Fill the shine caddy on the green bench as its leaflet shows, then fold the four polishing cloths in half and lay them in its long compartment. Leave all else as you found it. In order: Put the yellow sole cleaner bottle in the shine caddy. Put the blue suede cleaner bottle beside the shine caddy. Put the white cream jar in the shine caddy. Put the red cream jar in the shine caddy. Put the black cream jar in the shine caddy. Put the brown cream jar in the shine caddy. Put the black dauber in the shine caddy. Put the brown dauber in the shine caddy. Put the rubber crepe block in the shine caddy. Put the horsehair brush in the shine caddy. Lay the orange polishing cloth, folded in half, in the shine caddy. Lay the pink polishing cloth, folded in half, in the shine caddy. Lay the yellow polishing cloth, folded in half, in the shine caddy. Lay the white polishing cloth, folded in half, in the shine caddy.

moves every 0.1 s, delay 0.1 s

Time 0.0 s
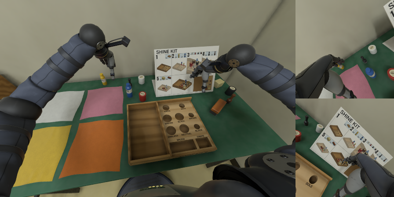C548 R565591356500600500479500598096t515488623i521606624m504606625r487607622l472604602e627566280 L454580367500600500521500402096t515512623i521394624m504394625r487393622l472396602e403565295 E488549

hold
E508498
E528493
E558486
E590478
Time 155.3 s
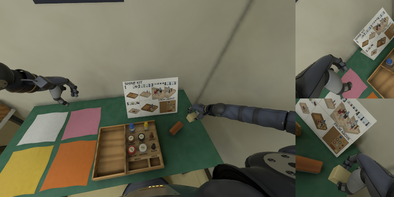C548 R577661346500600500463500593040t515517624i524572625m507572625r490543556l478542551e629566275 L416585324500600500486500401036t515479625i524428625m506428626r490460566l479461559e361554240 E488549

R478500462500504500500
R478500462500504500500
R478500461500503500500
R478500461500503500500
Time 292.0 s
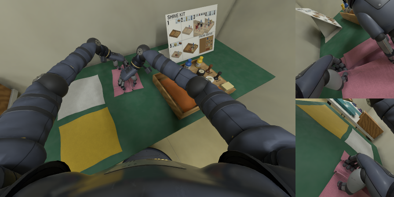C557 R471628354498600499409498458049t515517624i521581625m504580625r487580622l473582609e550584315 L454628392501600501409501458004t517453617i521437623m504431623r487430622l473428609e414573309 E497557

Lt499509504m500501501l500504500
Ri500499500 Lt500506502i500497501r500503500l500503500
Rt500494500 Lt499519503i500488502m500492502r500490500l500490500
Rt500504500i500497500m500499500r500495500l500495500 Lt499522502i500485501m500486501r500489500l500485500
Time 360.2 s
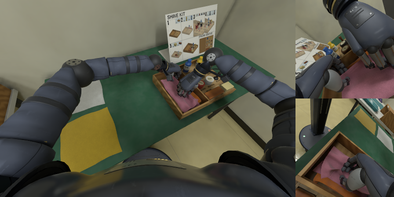C557 R555623335519598509413521456017t516534622i521564625m504567625r487566622l472568610e617575286 L541623364519598509413522456016t516466623i521436625m504434625r487434622l472432610e440565315 E497557

Rt500505499i500496499m500498500r500496500l500496500 Lr500499500l500499500
Rt499494503i500501501m500498501r500499500l500499500 Lt499505502i500500501m500502501r500501500l500501500
Rt500502500i500499500m500499500r500496500l501496500 Lt500495499i500503499m500501500r500504500l500504500
Rt501511497i500494499m500496499r500496500l501497500 Lt500499500i500502500m500502500r500502500l500502500
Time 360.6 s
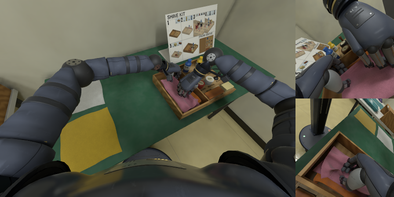C557 R555623335519598509413521456014t516535623i521562625m504565625r487563622l472565610e617575286 L541623364519598509413522456021t515471624i521435625m504435625r487434622l472432609e440565315 E497557

Rt500497501i500501501m500499500r500501500l500501500 Lt501491498i500505499m500503499r500505500l500505500
Rt499496502i500500501m500497501r500501500l500500499 Lt500500501i500501501m500502501r500501500l500502500
Rt500499501i499500500m500499500r500497500l500497500 Lt500494499i500502499m500501500r500503500l500504500
Rt500498500i500499500m500498500r500499500l500499500 Lt501482493i500509497m500505498r500503500l500503500
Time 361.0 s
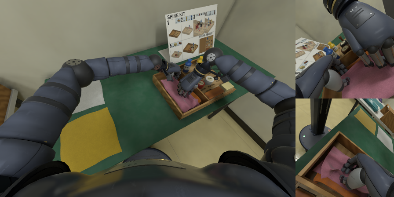C557 R555623335519598509413521456013t515534624i521562625m504563625r487562622l472564609e617575286 L541623364519598509413522456010t516464623i521440625m504438625r487439622l472437609e440565315 E497557

Lt500498499i500502499m500502499r500504500l500503500
Rt499502500i501497500m500496500r500495500l500496500 Lt501493497i500505499m500503499l500503500
Ri500495500m500495500l500495500 Lt499510504i500495502m500502502r500505500l500506500
Ri500495500m500495500r500494500l500494500 Lt499510503r500505500
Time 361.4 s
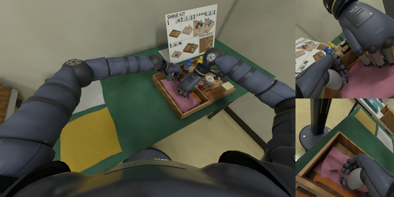C557 R555623335519598509413521456011t515534624i521560625m504560625r487560622l472562609e617575286 L541623364519598509413522456001t516458621i521443624m504440624r487443622l472441609e440565315 E497557

Rt500503500i500495500m500495500r500494500l500494500 Lm500503501r500505500l501506500
Rt500503501i500495500m500495500r500494500l500494500 Lm500505500r500506500l501506500
Ri500495500m500495500r500494500l500494500 Lm500506500r500505500
Rt500504500i500494499m500495500r500495499l501495500 Lm500506500r500504500
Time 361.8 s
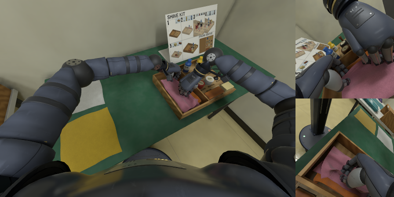C557 R555623335519598509413521456000t515538625i521553626m504553626r487550622l472553610e617575286 L541623364519598509413522456011t515468624i521438626m504445626r487450622l472449610e440565315 E497557

Rt500507499i500494498m500494499 Lm500506500
Rt500508499m500495499 Lt501498500i500502500r500499500
Rt501512496i499493498m500497498 Lt502480494i500511497m500505497r500497500l500497500
Rt504529487i498484493m501492495 Lt500496500i500504499m500502499r500501500l500501500
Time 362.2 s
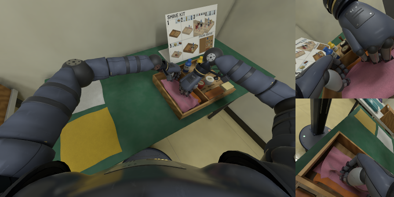C557 R555623335519598509413521456000t514539626i522552626m504550627r487547621l473549610e617575286 L541623364519598509413522456006t515466624i521439626m504452626r487452622l473451609e440565315 E497557

Rt506543475i497475488m501487492 Lt500498501i500504500l500501500
Rt508547471i498473486m501486492 Lt499505501m500501500
Li500503501
Lt499503500i500504500
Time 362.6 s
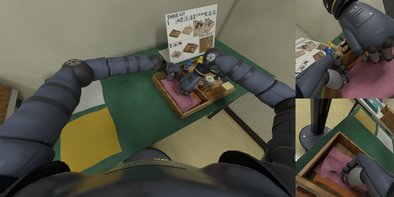C557 R555623335519598509413521456000t515540625i520551626m506551626r487547621l473549610e617575286 L541623364519598509413522456000t516463624i521444625m504452626r487453622l473451609e440565315 E497557

Rt507546471 Li500505500
Li500506499
Li500505499
Lt501487496i499506497m501504498
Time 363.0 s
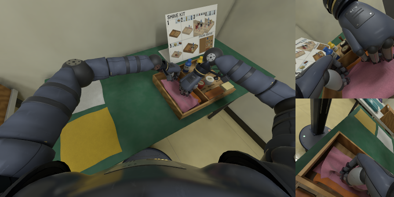C557 R555623335519598509413521456000t515540625i521551626m506551626r487547621l473549610e617575286 L541623364519598509413522456000t515466624i521450625m504452625r487453622l473451609e440565315 E497557

Lt503471487i498513493m501509495
Lt506458476i498521488m501512493
Lt506459476i499523488
Lm502512493
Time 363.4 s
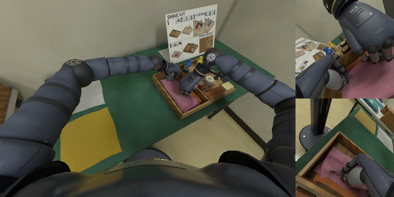C557 R555623335519598509413521456000t515540625i521551626m506551626r487547621l473549610e617575286 L541623364519598509413522456000t514463623i519449625m503453625r487453622l473451609e440565315 E497557

Lt506460476i498525487
Lt506460476m501513492
Lt506460476i497526487
hold
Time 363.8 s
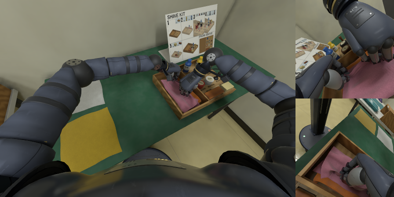C557 R555623335519598509413521456000t515540625i521551626m506551626r487547621l473549610e617575286 L541623364519598509413522456000t516460623i522449626m504454625r487453622l473451609e440565315 E497557

Lt505460476i496527486m502512493
R500497500 L500497500501500499500
R501495500501500499500 L500495500
R501493500 L500493500500500499500
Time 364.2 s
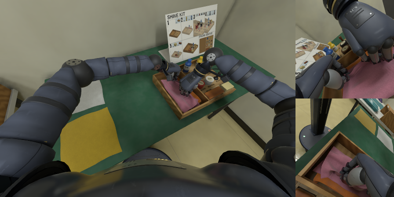C557 R555622335519598509413521456000t515540625i521551626m506551626r487547621l473549610e618575286 L541622364520597510413523457000t516460623i522449626m504454625r487453622l473451609e439564315 E497557

R500493500 L500493500500500499500
R500493500500500499500 L500493501501500499500
R500494500 L500493501501500499500
R500494500501500499500 L501493500
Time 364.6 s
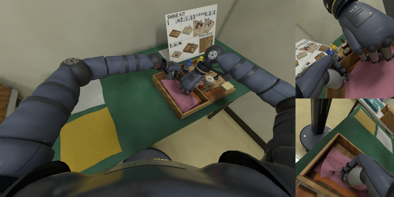C557 R556620335521597510413523457000t515540625i521551626m506551626r487547621l473549610e618574287 L541620364521597511413524457000t516460623i522449626m504454625r487453622l473451609e439564316 E497557

R500494500501500499500 L501494500500500499500
R501496500
hold
hold
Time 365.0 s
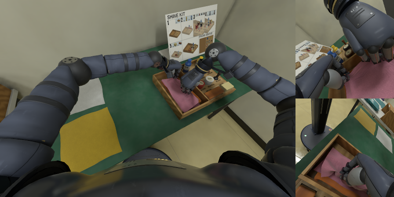C557 R556617335522597511413524457000t515540625i521551626m506551626r487547621l473549610e618573287 L541618364523597511413525457000t516460623i522449626m504454625r487453622l473451609e438563316 E497557

hold
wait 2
R503499502502500496500 L504500502502500496500
R507499504503500493500 L508500504504500492500
R508499504504500493500 L509501504505500490500t505460475
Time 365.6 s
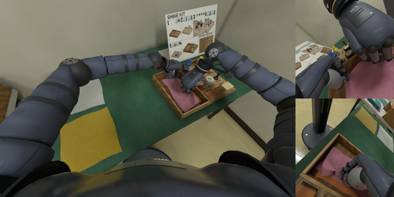C557 R558617336527596513415530457000t515540625i521551626m506551626r487547621l473549610e618573288 L543618365528595514415531457000t516460623i522449626m504454625r487453622l473451609e438565315 E497557

R508499503504500493500 L508500504505500491500e499508498
R507499503503500494500 L507500503504500493500
R505500502502500495500 L506499502503500494500
R504500501501500497500 L504501501502500496500
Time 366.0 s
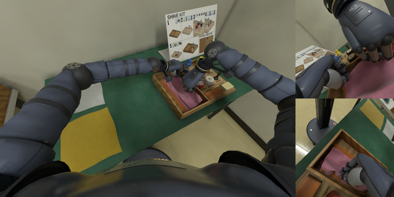C557 R561617338535592517418539459000t515540625i521551626m506551626r487547621l473549610e618572288 L547618367538590519419543460000t516459623i522449626m504454625r487453622l473451609e438569315 E497557

R502500501501500498500 L502501502501500498500
R501502501 L501502501
R500505500 L500504500500500499500
R500508499 L499507499
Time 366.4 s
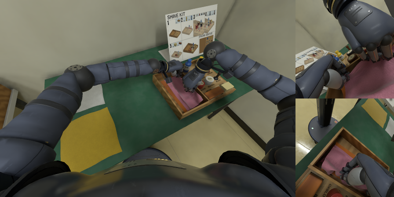C557 R562618338536591518418541459000t515540625i521551626m506551626r487547621l473549610e617572288 L547619367540589520420545460000t516459623i522448626m504454625r487453622l473451609e438570314 E497557

R499508499 L499508500
R498506499 L499506499
R497505499 L498504498
R496504498 L496503498
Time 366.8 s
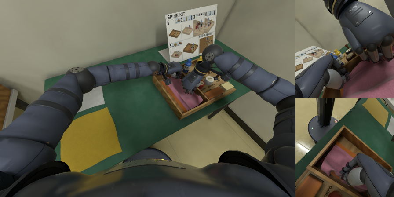C557 R561621338536591518418541459000t515540625i521551626m506551626r487547621l473549610e617573288 L547621367541589520420545460000t516459623i522448626m504454625r487453622l473451609e439571314 E497557

R495503497 L495503498
R494502497 L494502498
R493502496 L493502497
R492502495 L493502496
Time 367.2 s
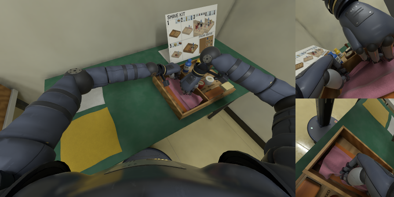C557 R559622337536591518418541459000t515540625i521551626m506551626r487547621l473549610e617574288 L545622366541589520420545460000t516459623i522448626m504454625r487453622l473451609e436573313 E497557

R492501495 L493501495
R495500497
R498500499
hold
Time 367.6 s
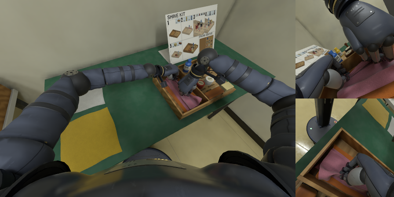C557 R557622335536591518418541459000t515540625i521551626m506551626r487547621l473549610e616575289 L543623365541589520420545460000t516459623i522448626m504454625r487453622l473451609e433574313 E497557

hold
hold
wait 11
Rt506539477i497479489m499489493r500503501l499502500 Lt504466481i497523489m501507495r500497500l499498500
Rt503518491i499496498m499499497r500509501l498508500 Lt501485493i498505497m501496498r500492500l499493500
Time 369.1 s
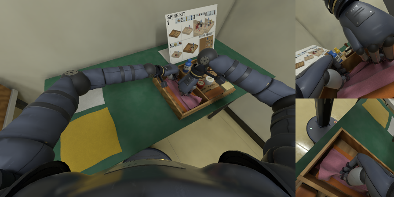C557 R557623335536591518418541459000t515540625i521551626m506551626r487547621l473549610e616575289 L543623365541589520420545460000t516459623i522448626m504454625r487453622l473451609e433574313 E497557

Rt501496499i499508500m498509499r500513500l499511500 Lt499504500i499493499m500487500r500486500l499488500
Rt500490500i499514501m499511500l500512500 L499500500t499510501i500488500m500487501r500490500l500487500
Rt501488501i499511499m499511500r500508500 Lt499514503i500491499m501486502r500491500
Ri500506499m500505500l501505500 Lt499509502i500495500m501493501l501495500
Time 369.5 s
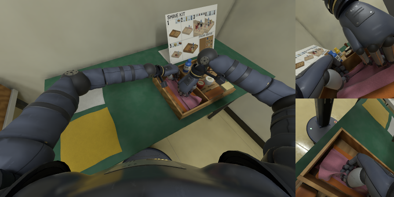C557 R557623335536591518418541459010t515536624i521561626m504560625r487559621l472561609e616575289 L542623365541589520420545460008t515464623i521439626m503442625r487441622l472438609e433574313 E497557

Rt500497500i500500499m500501500l501503500 Lt500503500m501497500
Rm500499500 Lt500499500i500501500
Rt500501500i500498500 Lm500501500
Ri500499500
hold
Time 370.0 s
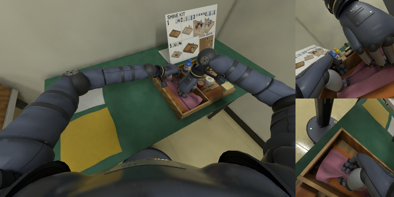C557 R557623335536591518418541459016t515531624i521562625m504563625r487562622l473565609e616575289 L542623365541589520420545460016t515469625i521437625m504438625r487437622l473435609e433574313 E497557

hold
R500497500 L500496500500500501500
R500493500500500501500 L500493500500500502500
R499491500499500502500 L500491500499500502500
R499491499498500503500 L500491499498500503500
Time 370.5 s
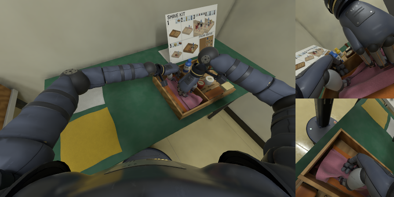C557 R557621335536592518418540459016t515531624i521562625m504563625r487562622l473565609e616574289 L542621365539590520419544460016t515469625i521437625m504438625r487437622l473435609e433573313 E497557

R499491500498500503500 L500491499498500504500
R500490500498500504500 L500491499497500505500
R500490498497500506500 L499490499497500507500
R500490495496500507500 L498489499496500508500
